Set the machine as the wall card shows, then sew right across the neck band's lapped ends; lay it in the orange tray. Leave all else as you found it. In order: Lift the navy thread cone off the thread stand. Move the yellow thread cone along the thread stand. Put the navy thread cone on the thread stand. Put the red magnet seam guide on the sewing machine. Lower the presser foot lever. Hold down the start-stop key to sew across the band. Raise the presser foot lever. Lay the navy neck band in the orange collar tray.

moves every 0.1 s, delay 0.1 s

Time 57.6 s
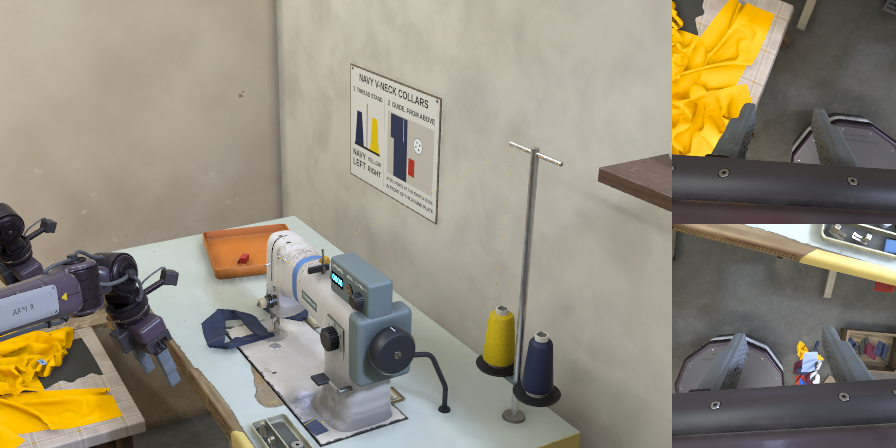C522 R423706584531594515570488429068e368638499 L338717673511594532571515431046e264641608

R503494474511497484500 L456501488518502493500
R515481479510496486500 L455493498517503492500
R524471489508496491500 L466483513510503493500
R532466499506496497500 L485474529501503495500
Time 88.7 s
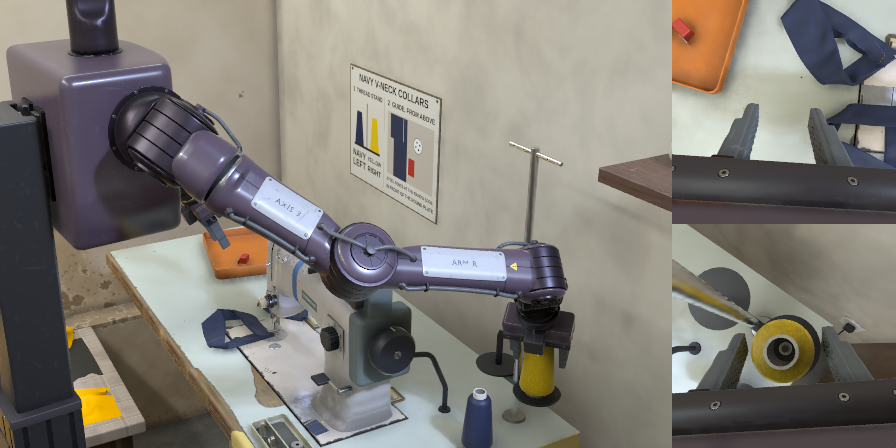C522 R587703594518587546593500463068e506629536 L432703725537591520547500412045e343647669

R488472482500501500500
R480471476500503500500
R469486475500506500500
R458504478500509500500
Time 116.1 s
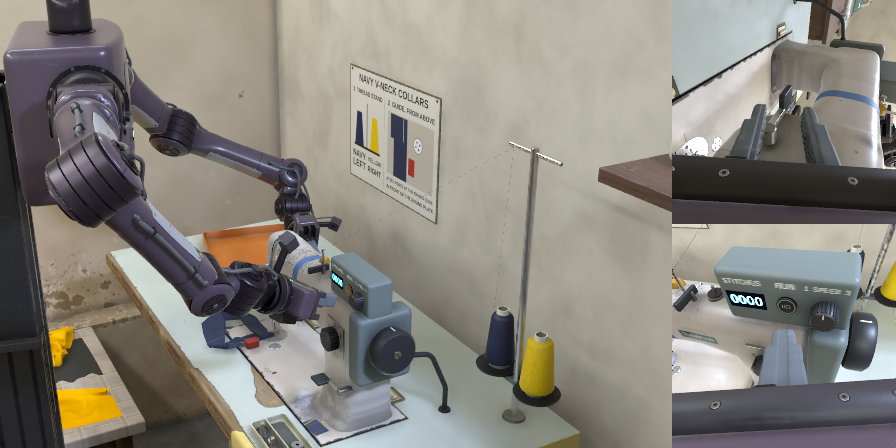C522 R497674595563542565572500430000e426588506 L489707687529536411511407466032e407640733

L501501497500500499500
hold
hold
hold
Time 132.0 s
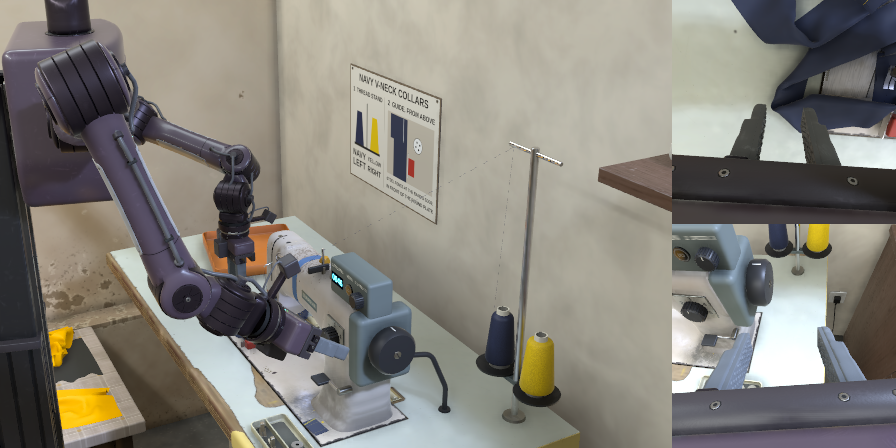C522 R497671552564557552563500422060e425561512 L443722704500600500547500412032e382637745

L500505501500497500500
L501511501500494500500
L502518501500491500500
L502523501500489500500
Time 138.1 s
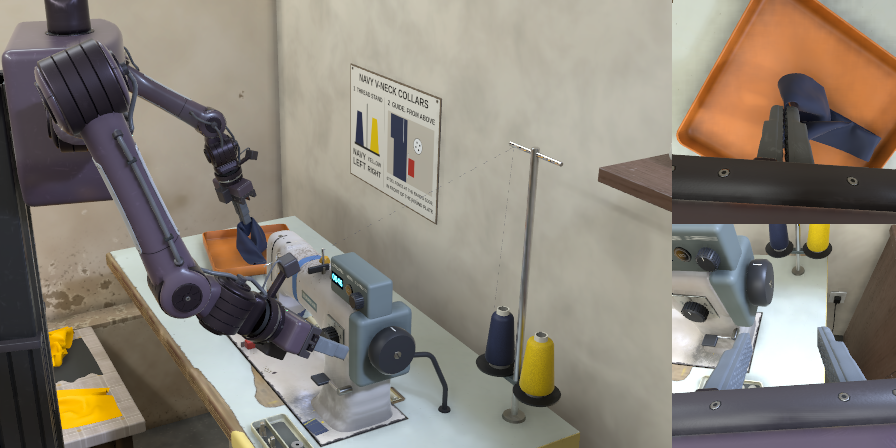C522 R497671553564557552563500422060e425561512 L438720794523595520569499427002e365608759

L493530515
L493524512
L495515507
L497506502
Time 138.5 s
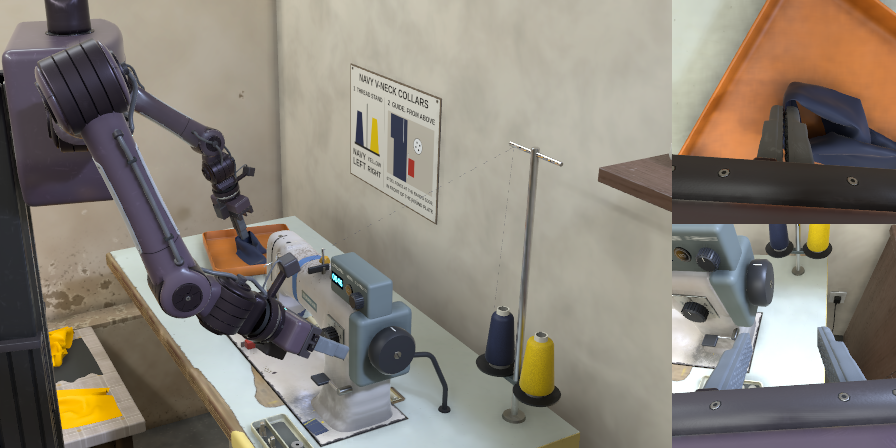C522 R497671553564557552563500422060e425561512 L435733801523595520569499427002e369618756

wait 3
L499499500
L499499500500500500540
L499499500500500500540
L499499500500500500540
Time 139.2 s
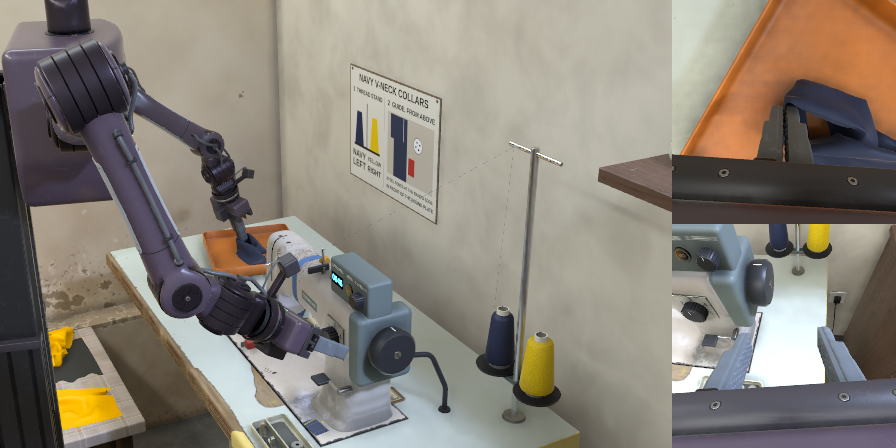C522 R497671553564557552563500422060e425561512 L435734801523595520569499427002e370620756

L499499499500500500540
L500499499500500500540
L499499500501500500540
hold
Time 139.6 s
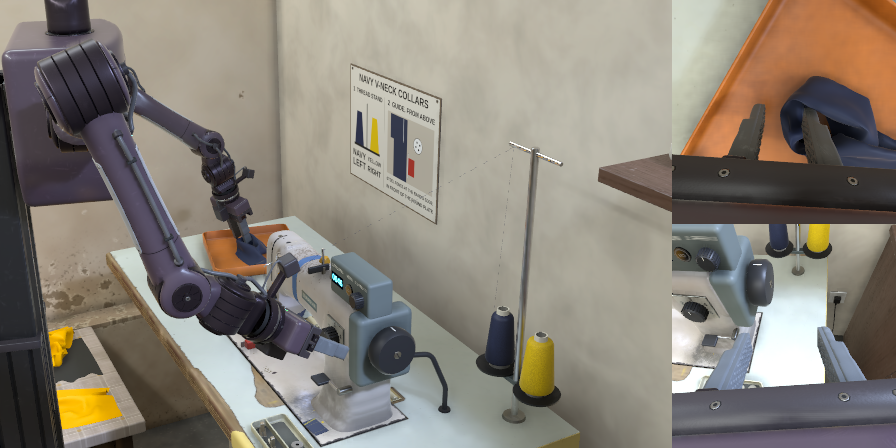C522 R497671553564557552563500422060e425561512 L435734801523595521569499427041e370620756

hold
L500498499
L500489499
L499478499
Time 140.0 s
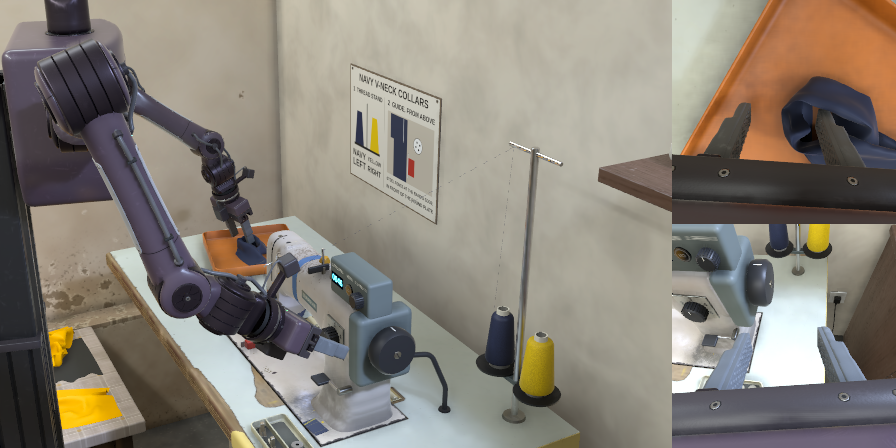C522 R497671553564557552563500422060e425561512 L435733801523595521569500427059e370619756

L496465494
L494457486
L491458475
L487464464
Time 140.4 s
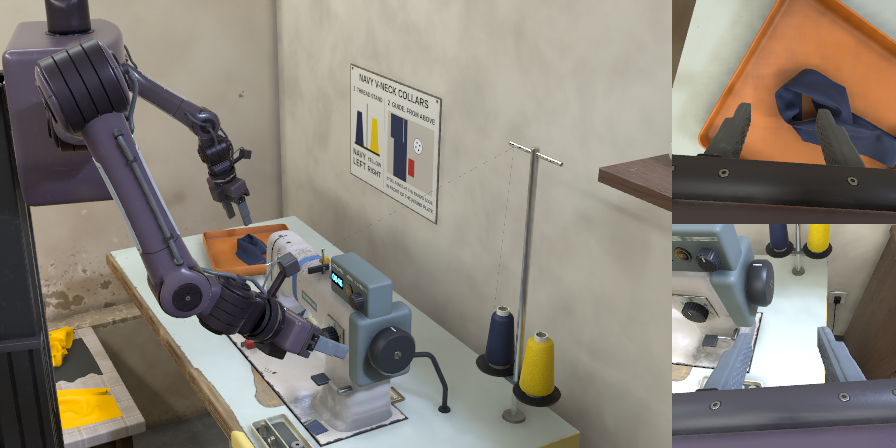C522 R497671553564557552563500422060e425561512 L434717797523595522569500427060e364606760

L486468460
L486472460
L488479467499499500500
L490486478
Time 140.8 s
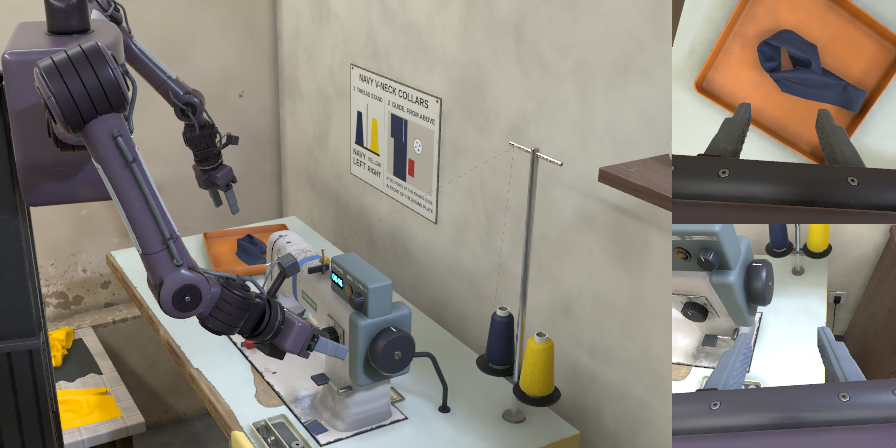C522 R497671553564557552563500422060e425561512 L428704780522595522569500427060e363582761

L495493489
L498497498
hold
L499500501
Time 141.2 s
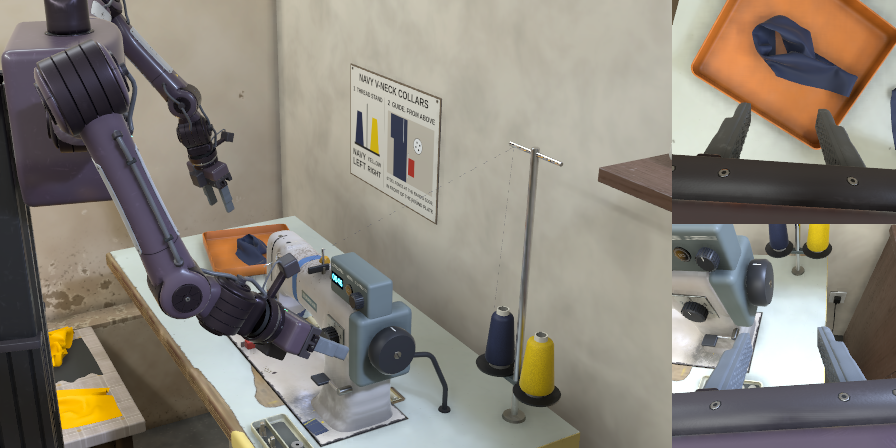C522 R497671553564557552563500422060e425561512 L426701776522595521569500428060e364575760

hold
hold
hold
hold
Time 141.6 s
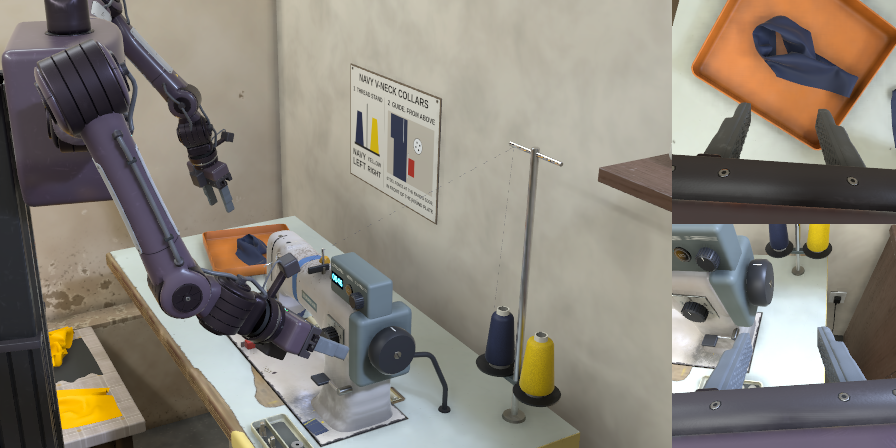C522 R497671553564557552563500422060e425561512 L426701776522595521569500428060e364575760

hold
hold
hold
hold
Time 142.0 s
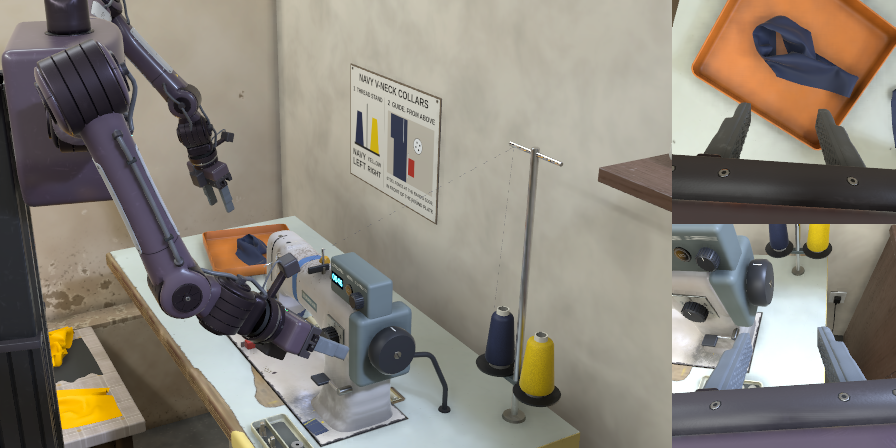C522 R497671553564557552563500422060e425561512 L426701776522595521569500428060e364575760

done
